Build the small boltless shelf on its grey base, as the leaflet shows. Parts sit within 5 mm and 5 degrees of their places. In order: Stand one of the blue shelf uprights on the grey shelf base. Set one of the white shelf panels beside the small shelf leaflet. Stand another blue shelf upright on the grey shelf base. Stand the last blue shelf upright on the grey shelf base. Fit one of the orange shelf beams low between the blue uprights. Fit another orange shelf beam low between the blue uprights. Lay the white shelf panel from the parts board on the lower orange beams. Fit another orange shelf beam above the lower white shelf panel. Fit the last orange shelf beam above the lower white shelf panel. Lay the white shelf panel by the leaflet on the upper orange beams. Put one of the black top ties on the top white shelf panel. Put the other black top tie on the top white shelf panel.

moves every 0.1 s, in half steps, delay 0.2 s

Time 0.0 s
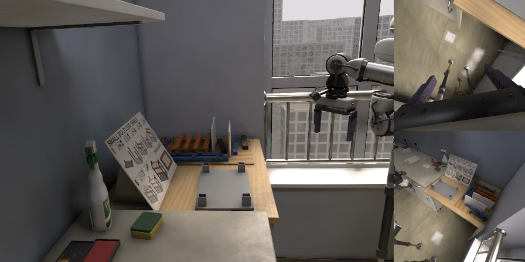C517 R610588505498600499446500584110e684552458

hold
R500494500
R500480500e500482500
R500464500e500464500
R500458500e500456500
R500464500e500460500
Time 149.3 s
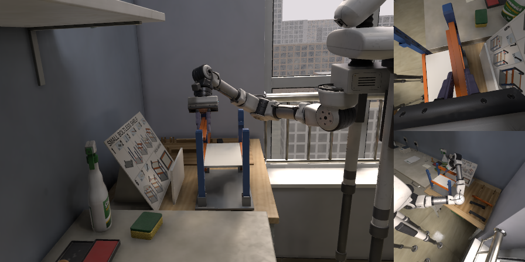C517 R503589533498583444400502506039e570587608

hold
R501488506
R501472518
R502456530
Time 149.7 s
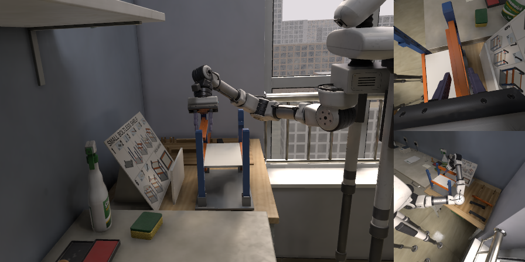C517 R503588534498583444400502506039e570587608

R504448540500502500500
R504446554499508506500e534456525
R505452574498516516500e558462538
R507460590499522522506
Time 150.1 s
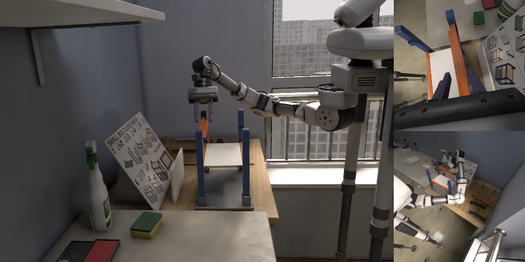C517 R503578542495583444400500509039e574579611

R506470598498524527500
R503482603498522527500
R499496605500518526500
R497510606501514522500
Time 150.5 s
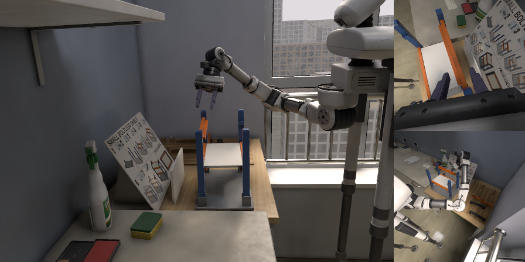C517 R505571563471579446405482525045e590581619

R497520606503508518500
R497528606506504511500
R497534604509502505500
R497538602510498501500
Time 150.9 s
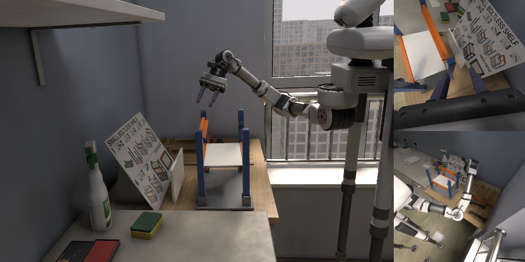C517 R504576588457575450410468531045e601588622

R499542601510496497500
R503546601511496492500
R506548598515496490500
R508552596516494486500e500468502
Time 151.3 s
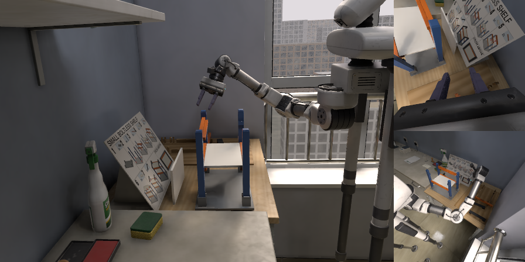C517 R504584608460579454409469527045e603588622

R508556596516492484500e492458501
R510558596517492481500
R507562592517492479500
R505566588519494477500
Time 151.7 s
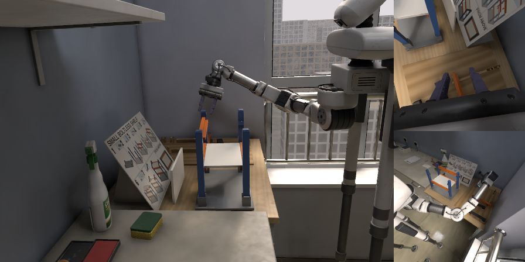C517 R506597632474589462404479517045e600581622

R503570587521496475500e449456483
R502572583521496475500
R501572579521496477500
R500570557516496484500
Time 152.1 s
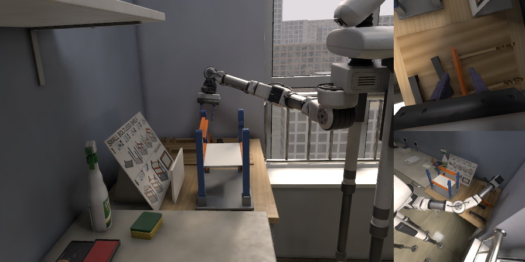C517 R507610648490596473401493512045e589573618

R498558525511498490500
R498548502
R497540492
R497530494
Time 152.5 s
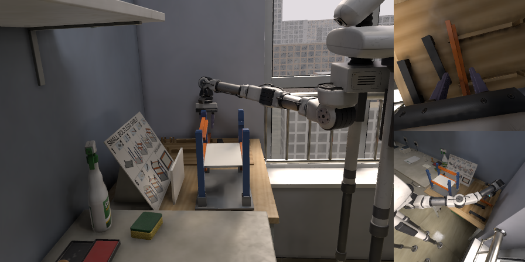C517 R508623656499598480400501510045e582575615

R497514496
hold
hold
hold
